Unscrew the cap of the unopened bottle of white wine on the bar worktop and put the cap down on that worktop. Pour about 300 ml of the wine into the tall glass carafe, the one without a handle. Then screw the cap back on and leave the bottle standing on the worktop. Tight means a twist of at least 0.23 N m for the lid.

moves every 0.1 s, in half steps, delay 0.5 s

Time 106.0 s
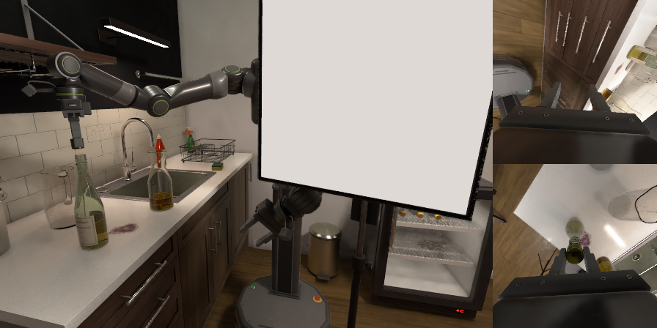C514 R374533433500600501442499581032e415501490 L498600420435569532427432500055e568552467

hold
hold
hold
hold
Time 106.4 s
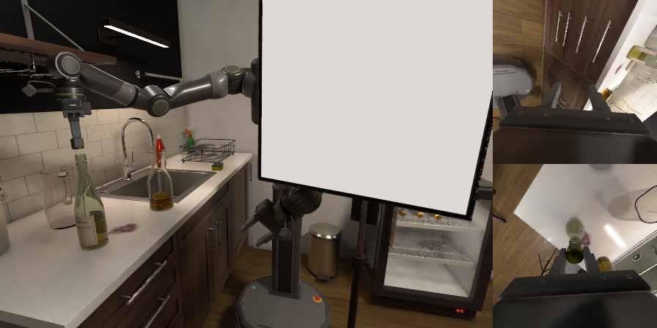C514 R374533433500600501442499581032e415501490 L498600420435569532427432500055e568552467

hold
hold
hold
hold
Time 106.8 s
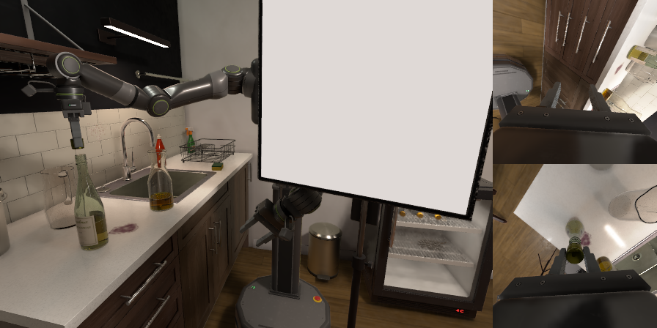C514 R374533433500600501442499581032e415501490 L498600420435569532427432500055e568552467

hold
hold
hold
hold
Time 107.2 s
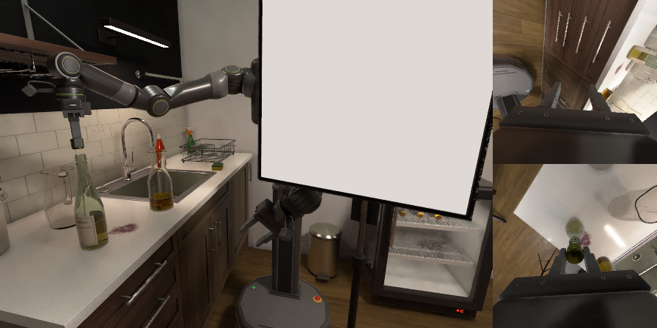C514 R374533433500600501442499581032e415501490 L498600420435569532427432500055e568552467

hold
hold
hold
hold
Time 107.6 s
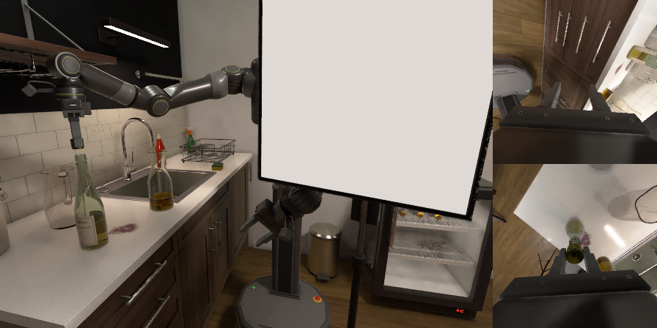C514 R374533433500600501442499581032e415501490 L498600420435569532427432500055e568552467

hold
hold
hold
hold
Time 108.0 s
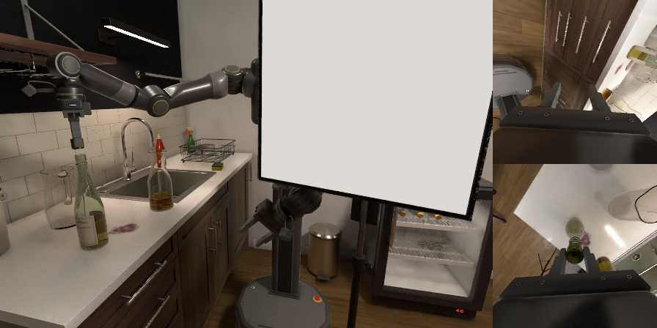C514 R374533433500600501442499581032e415501490 L498600420435569532427432500055e568552467

hold
hold
hold
hold
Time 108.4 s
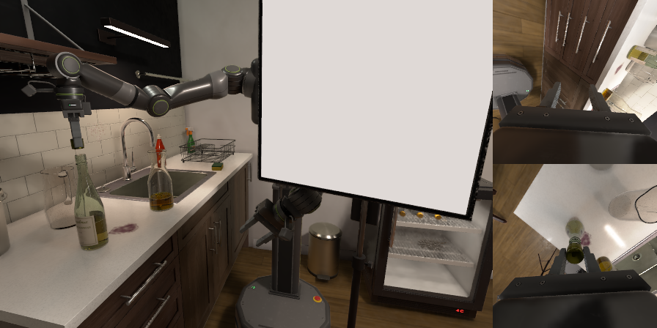C514 R374533433500600501442499581032e415501490 L498600420435569532427432500055e568552467

hold
hold
hold
hold
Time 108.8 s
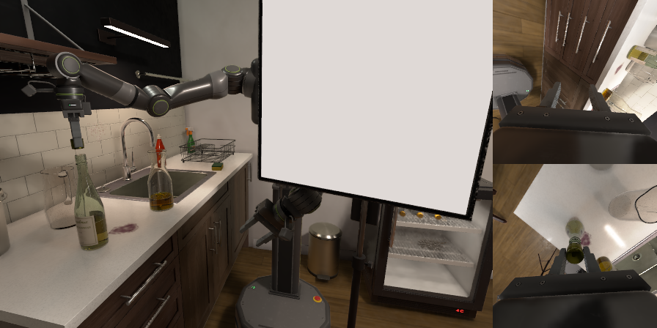C514 R374533433500600501442499581032e415501490 L498600420435569532427432500055e568552467

hold
hold
hold
hold
